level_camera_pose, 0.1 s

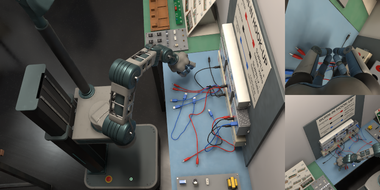R 38 1281 853, 44 87 24, 89 -36 -29, 11, tips 0 -14 158, 15 0 158, 0 15 158, -15 0 158. Base. Camera 1377, -14 87 48, 99 16 0
R509820463544587524589464471011t500500500i500500500m500500500r500500500 B500500500

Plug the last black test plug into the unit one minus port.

R518823474557581511572457446000t500506500i494500500m500494500r506500500
